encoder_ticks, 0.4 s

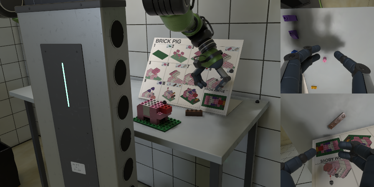R joints -1 -25 103 -36 -94 -62, 272 -283 842, 6 0 -100, 40 91 2, 45, tips 0 -32 130, 12 31 130, -12 30 131. L joints -23 -30 105 -41 -80 -79, 257 223 836, 0 0 -100, 37 93 0, 32, tips 0 25 146, 12 -24 147, -12 -24 147. Torso joints 786. Base. Camera -665 -421 1138, 87 39 -31, 40 -92 -6
2040,1769,3221,1640,984,1346,45,0,-32,130,12,31,130,-12,30,131,1783,1704,3242,1582,1143,1150,32,0,25,146,12,-24,147,-12,-24,147,786,0,0,2048

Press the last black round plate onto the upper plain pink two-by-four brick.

2271,1814,3207,1731,866,1524,45,0,-31,129,12,31,130,-12,30,131,1783,1704,3242,1582,1143,1150,32,0,25,146,12,-24,147,-12,-24,147,786,0,0,2048
